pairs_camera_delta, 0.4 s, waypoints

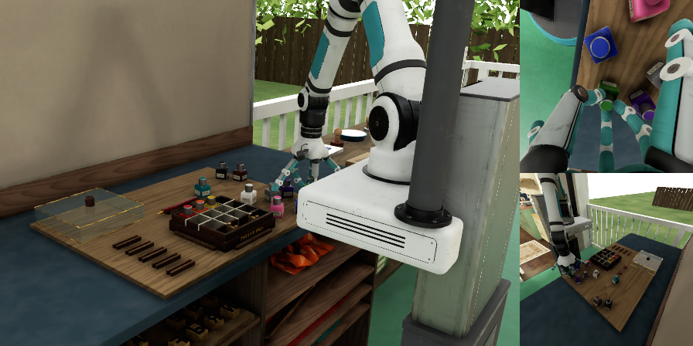R 138 37 1462, -4 95 32, -27 -31 91, 18, tips 0 -16 147, 110 -36 131, 10 15 146, -10 15 147, -110 -36 131. Base. Camera 560, 4 -95 -32

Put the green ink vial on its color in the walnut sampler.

position x=-5 y=-28 z=-13 grip=-15 thumb thumb_x=+0 thumb_y=+5 thumb_z=-2 index index_x=-9 index_y=+3 index_z=+8 middle middle_x=-2 middle_y=-3 middle_z=-1 ring ring_x=+3 ring_y=-4 ring_z=-2 little little_x=+10 little_y=+3 little_z=+8 | base forward=+0 left=+0 turn_left=+0.0
